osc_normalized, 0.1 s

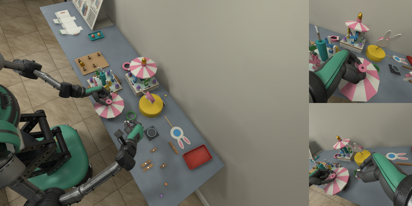R 520 -284 188, -2 80 -60, 100 2 -1, 0, tips 15 40 124, 16 56 125, 6 45 62, -10 42 56, -22 42 51. L 499 -85 106, 38 -69 -62, -88 -48 0, 13, tips 15 -27 124, 15 -66 125, 7 -44 64, -10 -41 57, -21 -41 52. Base. Camera 374 -568 950, 36 36 -86, 84 -53 13

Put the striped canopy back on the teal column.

[0.000, 0.000, 0.000, 0.000, 0.000, 0.000, 1.00, 0.000, 0.000, 0.000, 0.000, 0.000, 0.000, 0.000, 0.000, 0.000, 0.000, 0.000, 0.000, 0.000, 0.000, 0.000, 0.008, 0.038, 0.115, 0.000, 0.000, 0.000, 0.99, 0.000, 0.000, 0.000, 0.000, 0.000, 0.000, 0.000, 0.000, 0.000, 0.000, 0.000, 0.000, 0.000, 0.000, 0.000, 0.000, 0.000, 0.000]
